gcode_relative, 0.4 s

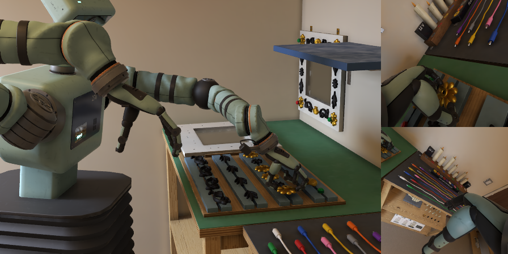R 398 -395 262, 0 0 -100, 100 0 0, 81, tips 13 -10 103, 18 89 104, 3 90 105. L 626 13 34, -1 0 -100, -100 3 1, 28, tips 13 -11 91, 13 -67 92, 5 -38 53. Base. Camera 638 -1148 495, -21 95 -24, 98 21 -3

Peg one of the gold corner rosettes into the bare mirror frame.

T2 G91 G1 X-14.9 Y61.2 Z28.2 A0.1 B-0.2 C3.8 S13.3
